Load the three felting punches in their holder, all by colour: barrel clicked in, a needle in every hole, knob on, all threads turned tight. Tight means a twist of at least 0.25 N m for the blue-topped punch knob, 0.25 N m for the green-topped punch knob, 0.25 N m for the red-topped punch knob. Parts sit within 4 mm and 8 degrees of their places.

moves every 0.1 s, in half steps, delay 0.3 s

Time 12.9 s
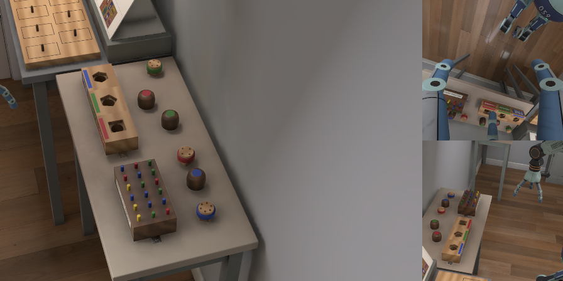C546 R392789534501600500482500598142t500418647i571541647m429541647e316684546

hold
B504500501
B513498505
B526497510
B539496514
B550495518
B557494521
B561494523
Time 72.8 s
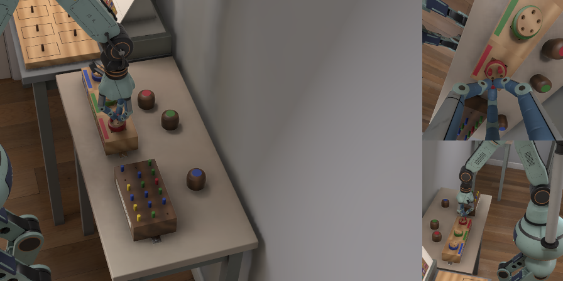C546 R466827582501600500594499533004t500491646i509505646m491505646e418695560

hold
hold
Rt500503498i495497497m506498497
Rt500499500i499500500m501500500
Rt500498500i502501500m498501500
Rt500497500i503502500m497502500
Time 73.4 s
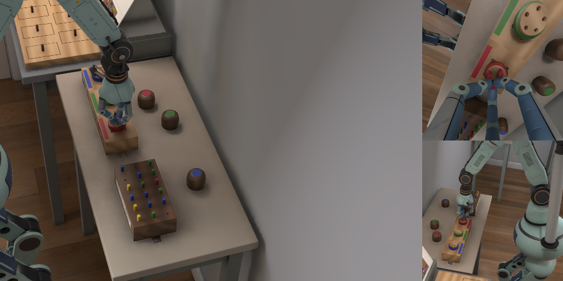C546 R466830582500600500594500533004t500491646i509505646m491505646e420696561

hold
Rm498501500
Rt500498500i501501500
Ri501501500m499501500
R500492500t500498501m499501500
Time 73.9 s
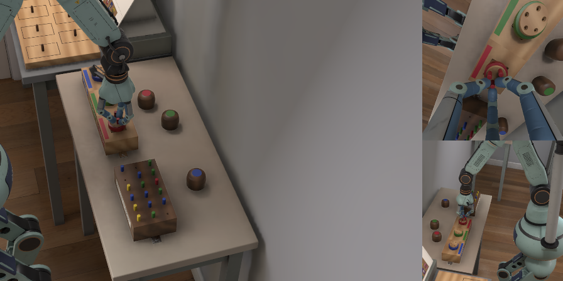C546 R466830582500600500594500533011t500487646i512506646m488507646e420696561

R500478500
R510470485
R524476458
R539486438
R546494424
R551498417
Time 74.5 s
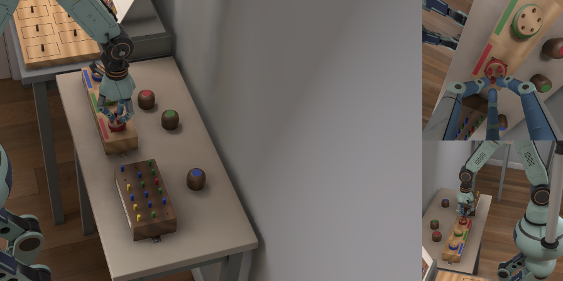C546 R467826580501600500594499533015t500484647i513507646m487508646e418695559

R551500415
R551500415
R553500415
R551500417
R551502417
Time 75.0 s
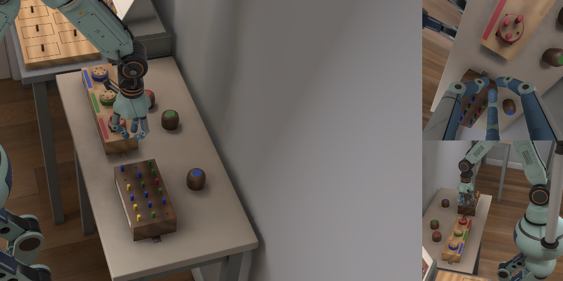C546 R479824560500600501594500533015t500484647i513507646m487508646e422696552

R546512426
R536530441
R522540464
R510538485
R502530498
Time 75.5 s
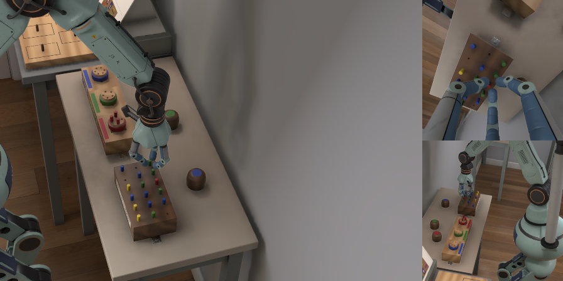C546 R493825537500600500594500533015t500484647i513507646m486508646e431701543

R500522502
R500514500
hold
hold
hold
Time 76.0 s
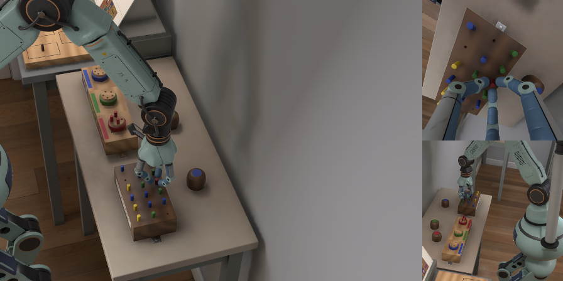C546 R496834532501600500594500533015t500484647i513507646m486508646e437707541

Rt500505500i496498500m504498500
R500500502
Rt500505500m504498500
Rt500505500i496498500m504497500
Rt500501500i498499500m500499500
Rt500503498i496498498m504497498
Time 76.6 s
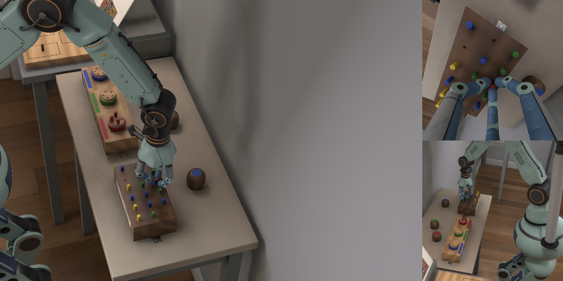C546 R496834532501600500594499533009t500488647i511506646m489507647e438707541

Rt500506496i492495495m508495495
Rt500509495i489494493m512494493
R500496500
R500488500m510494494
R500474500500502502500i491495494
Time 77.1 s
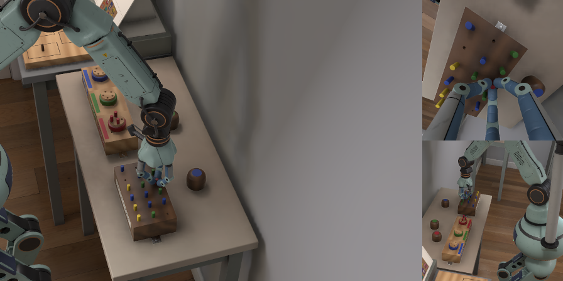C546 R496834532501600500594499533005t500490647i509505646m490506647e438707541

R500458500
R500444500500500500500
R500434498
R495428512
R482430534
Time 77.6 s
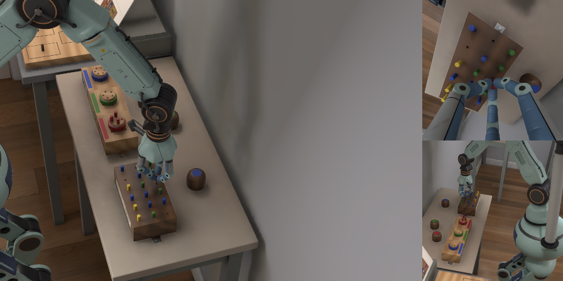C546 R496829533500600500595500532004t500491646i509505646m491505646e435705541

R470446561
R457472582
R452492592
R452500594
R452502594
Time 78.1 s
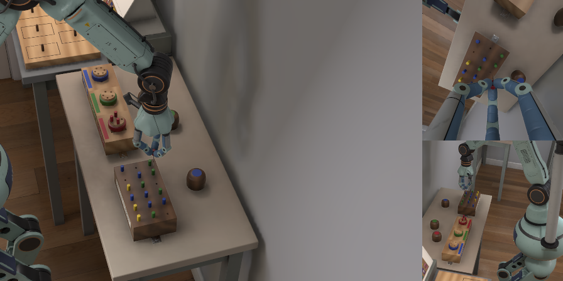C546 R492811540500600500595500533004t500491646i509505646m491505646e423696544

R450500595
R452500594
R452500594
R457500584
R467500569
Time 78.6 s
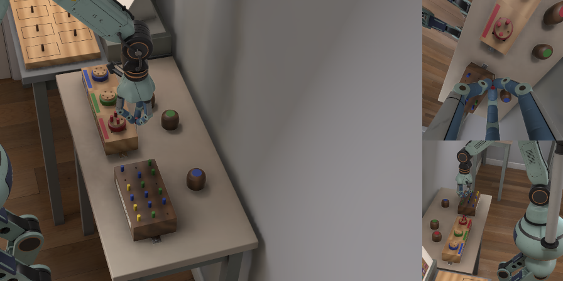C546 R479810566500600499595500532004t500491646i509505646m491505646e414692552

R477500544
hold
R498500502
hold
hold
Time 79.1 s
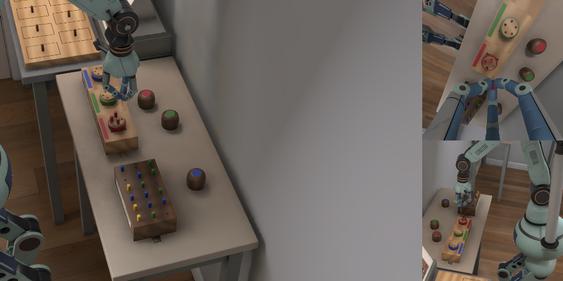C546 R469810586500600500595500533004t500491646i509505646m491505646e410691557

R502514498
R502528496500498500500
R500532496i491495495m511495493
R500530498
R500528500
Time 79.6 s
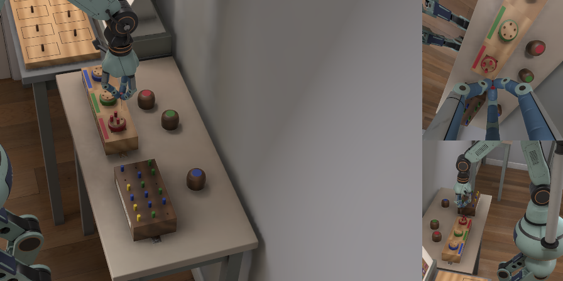C546 R468811586500600500595500532004t500491646i509505646m491505646e410691557

R500528500
R500524502
R500520502
R500526502
R498532502
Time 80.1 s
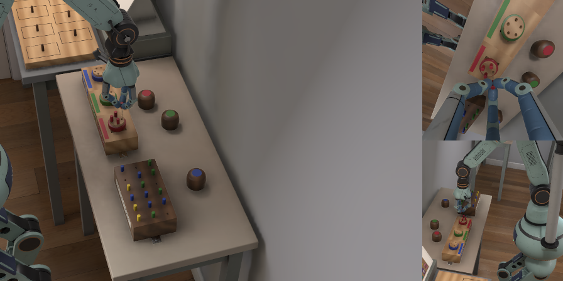C546 R469820586500600500594500533004t500491646i509505646m491506646e415694560

R498530502m510494494
R500520502
hold
R500502500
hold
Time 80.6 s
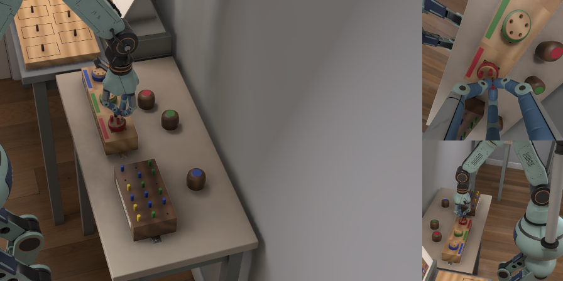C546 R468827586500600500594500533004t500491646i509505646m491506646e420697562

hold
Rt500506497i493497496m507495496
Rt500502499i497499499m503498499
Rt500499500i501500500m499501500
Rt500497500i503501500m497502500
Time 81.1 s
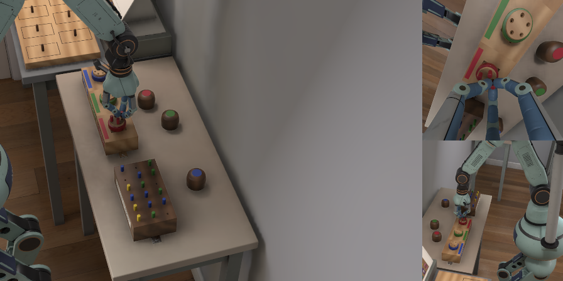C546 R468828586500600500594500533004t500491646i509505646m491506646e421697562

Rt500496500i503502500
hold
Rt500497500
Ri501501500m499500500
R500498500m499500500
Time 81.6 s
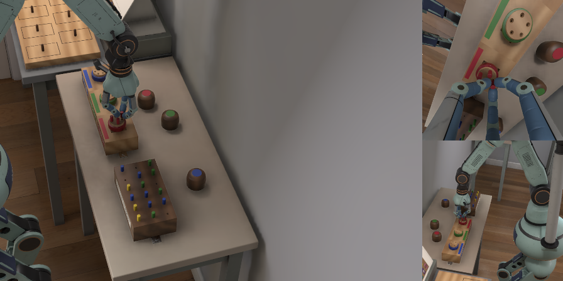C546 R468828586500600500594500533009t500488646i512506646m489507646e421697562

R500484500t500499500
R502472496m499500500
R515480473
R532492447
R542500428
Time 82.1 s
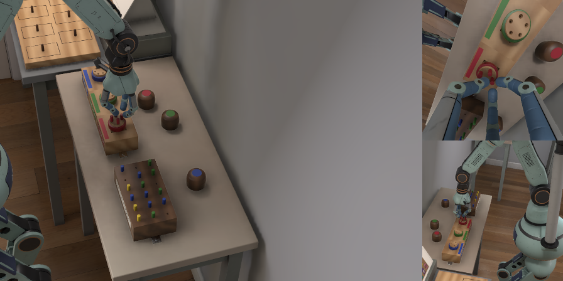C546 R468826586500600500594500533014t500485646i513507646m487508646e420697562

R546500422
R546500420
R546500420
R546500420
R544504424
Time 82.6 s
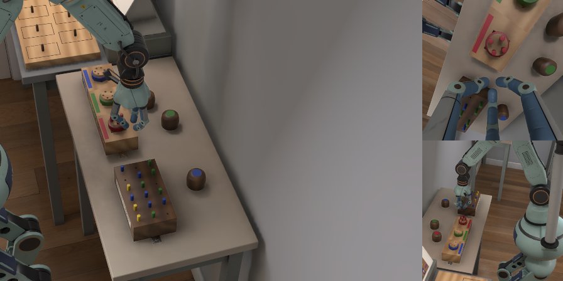C546 R478824570500600500594500533015t500484646i513507646m487508646e421696556

R537520437
R527536456
R514540477
R505534494
R498526500
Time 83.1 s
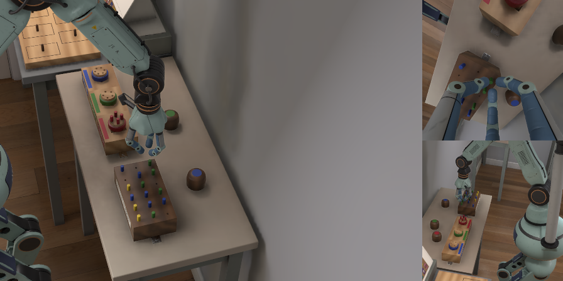C546 R489827550500600500594500533015t500484646i513507646m487508646e429700549

R498518500
hold
R500502502
hold
R500500500
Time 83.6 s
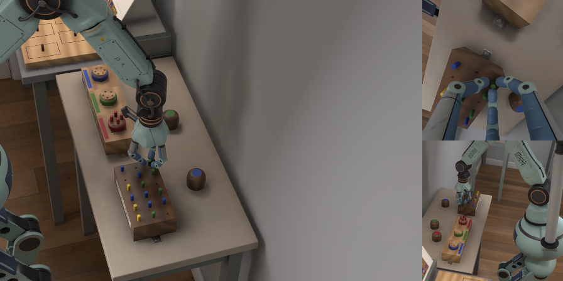C546 R490834548500600500594500533015t500484646i513508646m487508646e435705548

Rt500504500i497498500m503498500
hold
Rt500504500i496498500m503498500
R500502500t500504500i496498500m504498500
Rt500504500i496498500
R500500500t500501500i499500500m501500500
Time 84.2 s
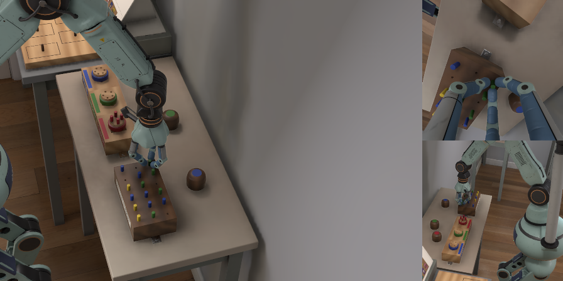C546 R490834548500600500594500533010t500487646i512506646m488507646e435705548

Rt500503498i495497497m505497497
Rt500506496i491495494m509495494
R500500500t500508495i489494493m510494493
R500492500
R500482500
R500466500t500507497m509495495
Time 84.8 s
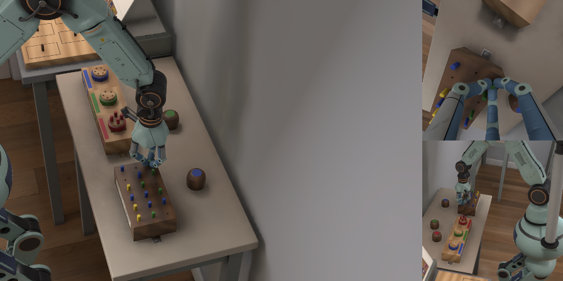C546 R490835548500600500594500533004t500490646i509505646m491505646e435705548

R500452500
R500440500
R498430504
R488428521
R473432544
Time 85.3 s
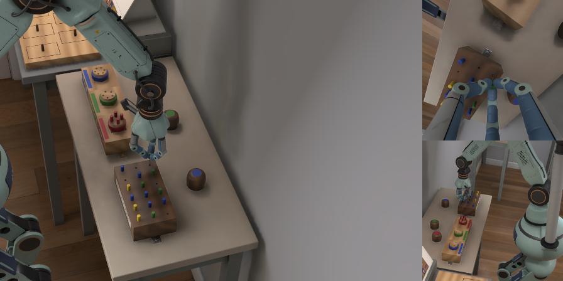C546 R490826548500600500594500533004t500490646i508505646m491505646e431701548

R457458566
R447484583
R445498589
R444502591
R444500591
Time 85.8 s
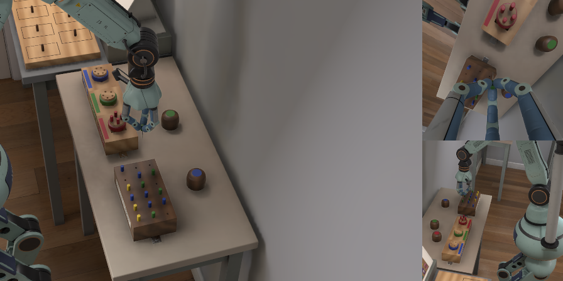C546 R483810559500600500594500533004t500490646i508505646m491505646e417693550

R444500591502498500500
R445500589
R445500589
R445500589
R447502587
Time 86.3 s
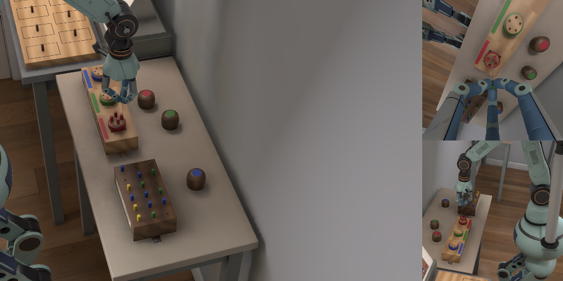C546 R468810585501600500594500534004t500490646i508505646m491505646e409690556

R456502574
R468500553
R483500528
hold
hold
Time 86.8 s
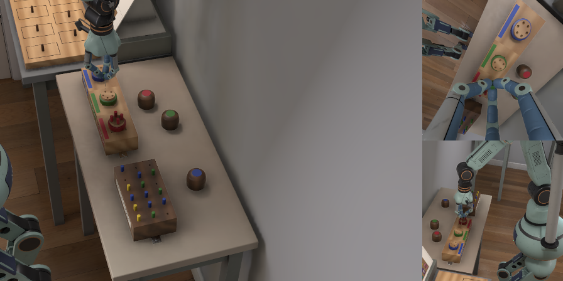C546 R454810607500600500594500534004t500490646i508505646m491505646e406690562

hold
R500512500
R500526500
R500532500
R500530500
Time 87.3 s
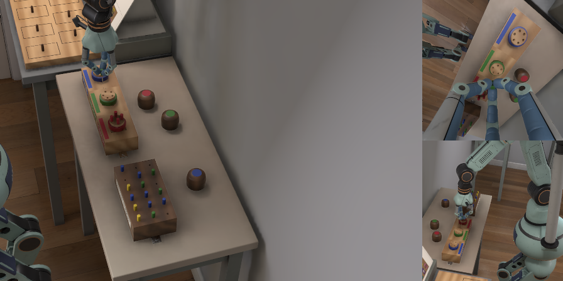C546 R453811609500600500594500534004t500490646i508505646m491505646e406690563

R500528500
R498530500
R500532500
R500536500
R500536500
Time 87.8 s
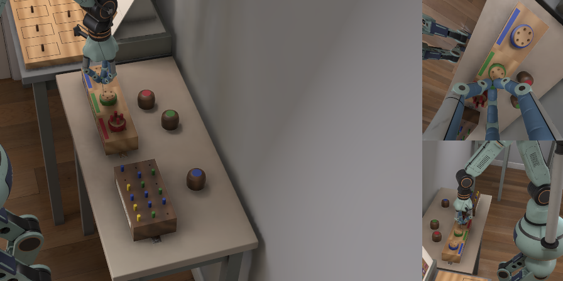C546 R453819609500600500594500534004t500490646i508505646m491505646e410693567

R502536502
R502528502
R500518500
R500508500
hold
